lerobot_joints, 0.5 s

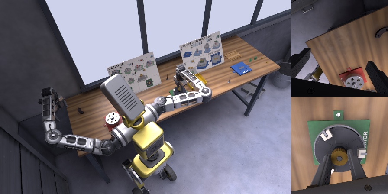R joints 84 125 -84 116 -86 89 85, 174 -544 84, 0 0 -100, -100 8 0, 31. L joints 131 46 -113 77 -65 104 -114, 471 308 286, 0 0 -100, 61 -80 0, 110. Torso joints 344. Base. Camera -576 327 1371, 53 -36 -77, -65 -75 -9
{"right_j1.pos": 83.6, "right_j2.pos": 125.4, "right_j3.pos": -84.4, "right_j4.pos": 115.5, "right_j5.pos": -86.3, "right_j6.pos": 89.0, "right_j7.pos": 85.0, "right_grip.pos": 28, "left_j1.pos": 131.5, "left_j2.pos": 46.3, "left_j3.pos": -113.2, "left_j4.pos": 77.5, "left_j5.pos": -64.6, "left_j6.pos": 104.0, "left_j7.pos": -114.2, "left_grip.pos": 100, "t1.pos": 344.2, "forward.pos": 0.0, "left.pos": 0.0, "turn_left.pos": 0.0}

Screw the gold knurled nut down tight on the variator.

{"right_j1.pos": 83.4, "right_j2.pos": 125.5, "right_j3.pos": -84.1, "right_j4.pos": 115.5, "right_j5.pos": -86.1, "right_j6.pos": 89.0, "right_j7.pos": 86.9, "right_grip.pos": 41, "left_j1.pos": 131.5, "left_j2.pos": 46.3, "left_j3.pos": -113.2, "left_j4.pos": 77.5, "left_j5.pos": -64.6, "left_j6.pos": 104.0, "left_j7.pos": -114.2, "left_grip.pos": 100, "t1.pos": 344.2, "forward.pos": 0.0, "left.pos": 0.0, "turn_left.pos": 0.0}
